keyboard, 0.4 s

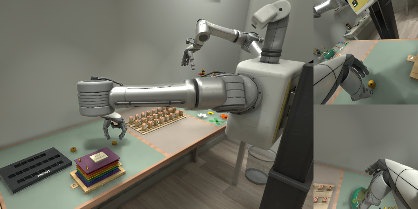R 211 252 1354, 0 100 0, -31 0 95, 104, tips 9 -10 133, 25 112 135, 7 113 135, -11 113 131. L -179 523 898, -1 100 -1, -96 -1 -29, 39, tips 14 -23 134, 26 -79 135, 7 -79 135, -11 -43 71. Base. Camera 569, 2 36 93, 100 -5 0

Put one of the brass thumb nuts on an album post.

L> a1 f11 s1
